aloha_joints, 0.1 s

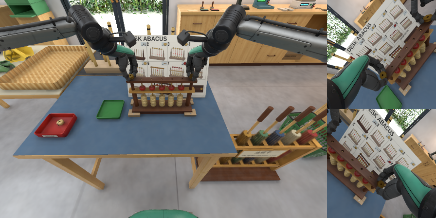R joints 105 43 -90 98 69 -68 48, 598 -114 191, -2 0 -100, 98 20 -2, 17, tips 16 31 124, 24 62 125, 6 65 125, -10 40 59, -21 39 54. L joints 112 47 -98 98 78 -60 36, 596 135 192, -1 1 -100, -94 34 2, 18, tips 16 -30 124, 24 -63 125, 7 -63 125, -10 -40 59, -21 -40 53. Torso joints 207. Base. Camera 159 0 474, 68 0 -74, 0 -100 0
[1.951, 0.827, -1.704, 1.714, 1.359, -1.041, 0.624, 0.18, 0.016, -0.030, 0.124, 0.024, -0.063, 0.125, 0.007, -0.063, 0.125, -0.010, -0.040, 0.059, -0.021, -0.040, 0.053, 1.839, 0.758, -1.565, 1.713, 1.204, -1.185, 0.829, 0.18, 0.016, 0.031, 0.124, 0.024, 0.062, 0.125, 0.006, 0.065, 0.125, -0.010, 0.040, 0.059, -0.021, 0.039, 0.054, 0.207, 0.000, 0.000, 0.000]

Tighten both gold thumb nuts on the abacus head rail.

[1.853, 0.833, -1.593, 1.565, 1.703, -1.000, -0.094, 0.03, 0.015, -0.046, 0.119, 0.023, -0.055, 0.123, 0.006, -0.054, 0.122, -0.010, -0.041, 0.057, -0.021, -0.040, 0.052, 1.860, 0.641, -1.589, 1.693, 1.054, -1.460, 1.351, 0.03, 0.017, 0.046, 0.119, 0.023, 0.054, 0.123, 0.006, 0.056, 0.122, -0.010, 0.041, 0.057, -0.021, 0.040, 0.052, 0.207, 0.000, 0.000, 0.000]
